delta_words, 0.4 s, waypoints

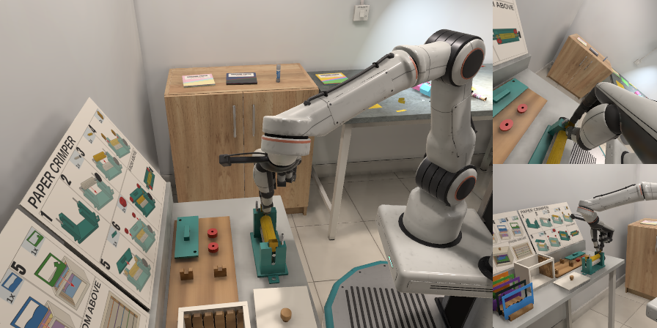R 42 568 740, 2 100 2, -7 -1 100, 0, tips 21 52 176, 23 80 178, 10 64 90, -14 60 79, -31 59 73. Base. Camera 678, -1 53 85, 100 1 0

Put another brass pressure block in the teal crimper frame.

R down 4 near 1 tipaway 0t501507498i501493498m500499500r500500500l501499501 B500500500
